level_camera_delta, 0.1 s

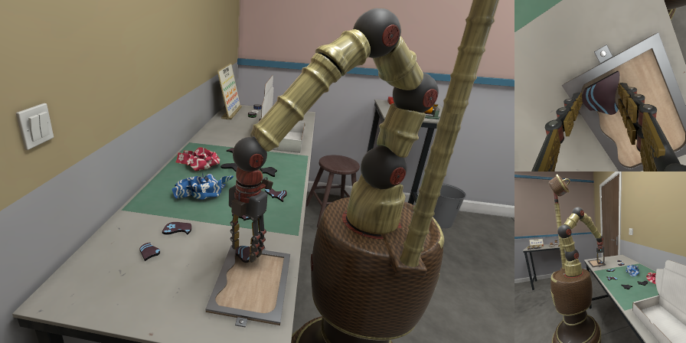R -2 607 784, 0 100 1, 81 1 -59, 57. Base. Camera 653, 2 43 90, 100 -5 0

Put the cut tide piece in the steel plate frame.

R499502500499500499498 B500500500
